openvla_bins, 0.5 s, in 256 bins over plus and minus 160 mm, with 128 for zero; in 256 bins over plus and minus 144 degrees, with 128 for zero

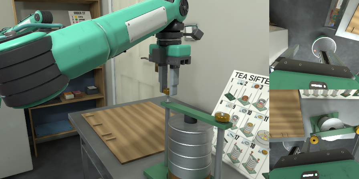R 92 0 617, 2 96 26, 58 20 -79, 28. L -472 -177 1242, 2 96 26, 51 22 -83, 110. Base. Camera 419, -2 -97 -26

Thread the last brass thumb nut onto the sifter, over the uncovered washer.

128 134 130 128 128 128 1 128 128 128 128 128 128 255 128 128 128
